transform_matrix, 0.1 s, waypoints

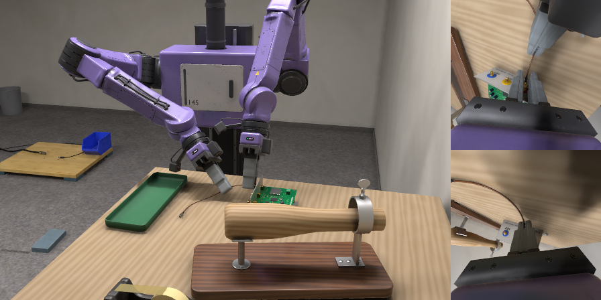R 479 100 30, 43 63 -64, -88 16 -44, 2. L 484 162 47, 40 -4 -91, -91 9 -41, 15. Camera 1478 275 511, -92 -16 -35, -17 99 -1
right matrix: 0.175 -0.884 0.434 0.479 -0.760 0.159 0.630 0.100 -0.626 -0.440 -0.644 0.030; gripper: 0.002
left matrix: -0.099 -0.909 0.405 0.484 -0.995 0.090 -0.041 0.162 0.001 -0.407 -0.914 0.047; gripper: 0.015

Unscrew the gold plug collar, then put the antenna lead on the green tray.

right matrix: 0.163 -0.886 0.435 0.479 -0.757 0.170 0.631 0.101 -0.632 -0.432 -0.643 0.030; gripper: 0.003
left matrix: -0.096 -0.911 0.400 0.483 -0.995 0.085 -0.044 0.163 0.006 -0.402 -0.915 0.047
